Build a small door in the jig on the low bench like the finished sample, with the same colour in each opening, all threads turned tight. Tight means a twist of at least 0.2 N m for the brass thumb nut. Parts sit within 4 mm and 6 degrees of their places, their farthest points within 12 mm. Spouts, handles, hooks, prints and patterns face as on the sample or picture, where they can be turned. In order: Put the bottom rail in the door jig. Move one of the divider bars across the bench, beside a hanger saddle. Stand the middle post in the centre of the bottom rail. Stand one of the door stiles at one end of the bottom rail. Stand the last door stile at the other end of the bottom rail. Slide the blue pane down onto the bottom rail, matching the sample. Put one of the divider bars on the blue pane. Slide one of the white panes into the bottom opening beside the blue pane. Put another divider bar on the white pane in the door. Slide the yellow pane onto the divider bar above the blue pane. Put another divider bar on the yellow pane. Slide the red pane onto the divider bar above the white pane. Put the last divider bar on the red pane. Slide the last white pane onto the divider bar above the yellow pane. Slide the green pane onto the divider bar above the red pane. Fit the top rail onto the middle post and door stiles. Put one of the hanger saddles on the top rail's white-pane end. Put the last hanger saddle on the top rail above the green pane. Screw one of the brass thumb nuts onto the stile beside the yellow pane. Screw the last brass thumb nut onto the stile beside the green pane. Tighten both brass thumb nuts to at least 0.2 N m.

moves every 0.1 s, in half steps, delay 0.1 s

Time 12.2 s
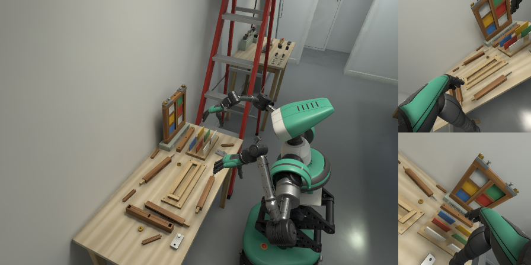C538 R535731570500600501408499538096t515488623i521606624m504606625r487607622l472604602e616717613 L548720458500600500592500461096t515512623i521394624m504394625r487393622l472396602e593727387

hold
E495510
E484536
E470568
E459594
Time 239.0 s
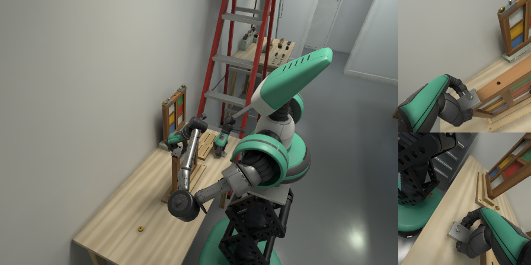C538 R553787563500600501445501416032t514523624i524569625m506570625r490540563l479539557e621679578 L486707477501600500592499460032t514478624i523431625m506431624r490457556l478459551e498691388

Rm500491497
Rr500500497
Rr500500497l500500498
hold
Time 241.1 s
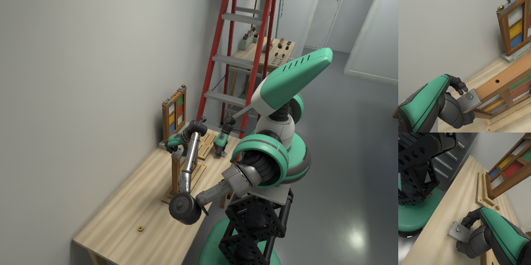C538 R553787563500600501445501416032t514523624i523569626m506570625r490543556l478542551e621679578 L486710477501600502591500460048t515485624i523422625m506422625r490460562l479461556e500692386

Lr500500502l500500502
Lr500500502
R500496500 L500496500r500500502l500500502
R498478501 L502480499
R496454500500504500500 L497462495t500497500i500503500m500503500r500499501
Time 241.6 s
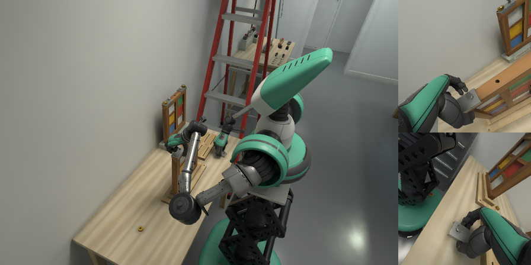C538 R553787563500600501445501416032t514523624i523569626m506570625r490543556l478542551e621679578 L486710477501600502592500460048t515485624i523422625m506422625r490461565l478461558e500692386

R481428498499514498500 L483458479499498498500i500501500m500501500
R468412498500524496500 L468470460499496498500t501491499i500504499m500504499r500499499l501500499
R459404497500530496500 L453500443498494501500t500496500i500503500m500503500r500499500l501500500
R457402494498532496500 L443530436498492501500t500495500i500504500m500504500e528480423
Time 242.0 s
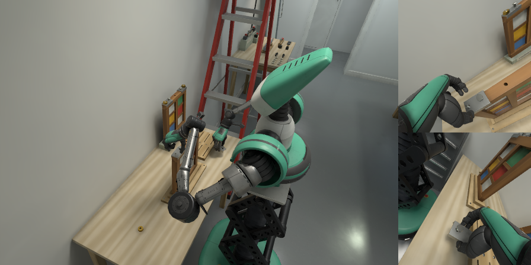C538 R550773563501600501437502422032t514523624i523569626m506570625r490543556l478542551e626672579 L483703473502600501592499461043t515482624i523424625m506424625r490460566l478461559e499689384

R455402490497534495500 L441548437498492501500t499501501i500501501m500501501r500500501l500500501
R457402489497534495500 L445558440498492501500t500496500i500502500m500502500
R458402487498534496500 L448566443498492501500t500502500i500499500m500499500
R458404482498534496500 L450568446499492503500
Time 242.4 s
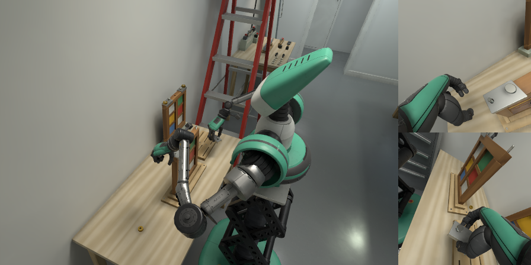C538 R540752561504600499420503440032t514523624i523569626m506570625r490543556l478542551e630665579 L471712459501600500594499466036t515478624i523427626m506427626r490460566l479461560e506685369

R458406478496534495500 L454572449499492503500i500499500
R457406474496534497500 L455574451500492500500
R457406470498534496500 L457576452500494500500
R458406467498534496500 L460578453499494503500
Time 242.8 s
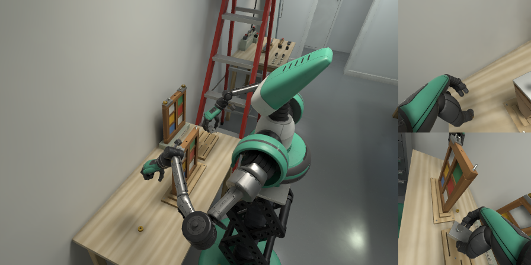C538 R531731557506600496408504462032t514523624i523569626m506570625r490543556l478542551e630662579 L460728447501600499596499472038t515480624i523426625m506426625r490460566l479461560e512683360

R460410462497534499500 L460580453499492503500
R460412457497534499500 L463582455500490500500
R459414451500536500500e443504511 L466582456500490500500
R457418447500538500500e427504510 L469584457501492502500
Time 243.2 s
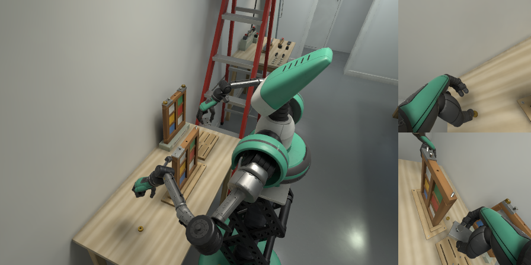C538 R522712548506600494401505486032t514523624i523569626m506570625r490543556l478542551e623663581 L451745437501600499597499477039t515480624i523426625m506426625r490460566l479461560e515684358

R458428440500538500500e413502508 L471586458501492502500
R460438435501536502500 L476588458501490502500
R464456433504536503500 L485588463501488502500
R467476431506536504500 L494582468501486502500e506528513
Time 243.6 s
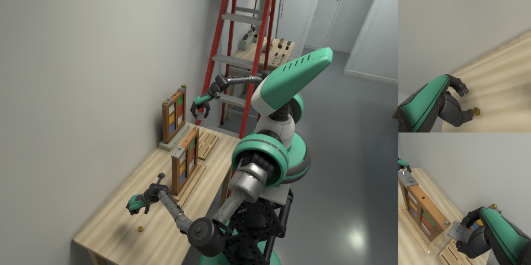C538 R512695534503600493402504517032t514523624i523569626m506570625r490543556l478542551e600664582 L445766427500600499599500484039t515480624i523426625m506426625r490460566l479461560e518691359

R474508435508534503500 L500566478501488502500
R480532443510528502500 L504546485499492503500
R489542463508518503500 L506524493498496501500
R497538484 L504506498500498500500
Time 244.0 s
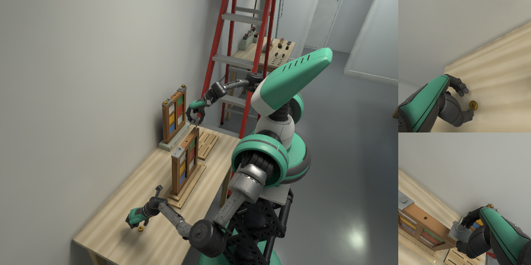C538 R506698521500600500408500539032t514523624i523569626m506570625r490543556l478542551e581667577 L445779422499600499600501492039t515480624i523426625m506426625r490460566l479461560e519695361

R501522497500502500500
hold
L500498500
hold
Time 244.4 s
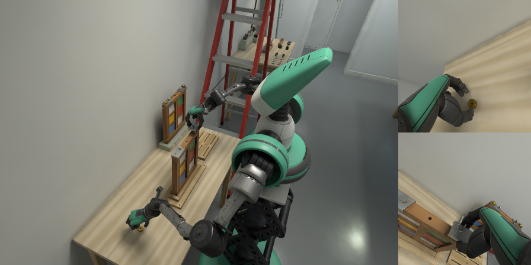C538 R506702520499600500409499541032t514523624i523569626m506570625r490543556l478542551e581668577 L445779422499600499600501492039t515480624i523426625m506426625r490460566l479461560e519695361

hold
hold
hold
R502506504498502501500 L500514500
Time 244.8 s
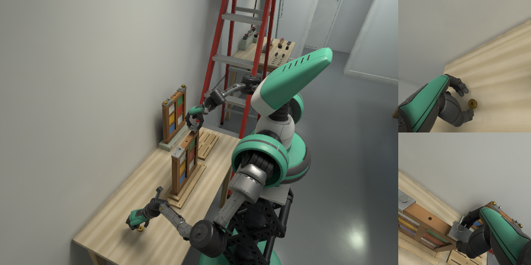C538 R506702520499600500409499541032t514523624i523569626m506570625r490543556l478542551e581668577 L445779422499600499600501492039t515480624i523426625m506426625r490460566l479461560e519695361

R501514506 L500530500
R500516504499502503500 L502536499
R501514502 L499530498t500497500i500503500m500503500
R502512499500500500500 L500518500t500495500i500505500m500505500
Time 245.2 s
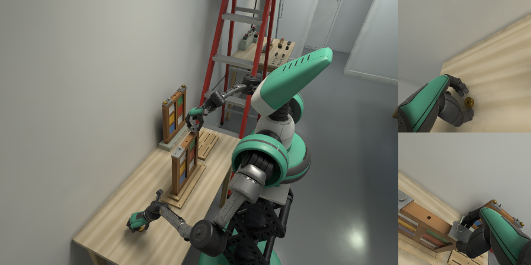C538 R506705521498600499409499542032t514523624i523569626m506570625r490543556l478542551e583669577 L445785422500600499600500492038t515480624i523426625m506426625r490460566l479461560e519698363

R502510499 Li500505500
R500506500 L502502499t500496500i500505500m501505500
Lt500496500i500505500m501505500
Lt500496500i500505500m500505500
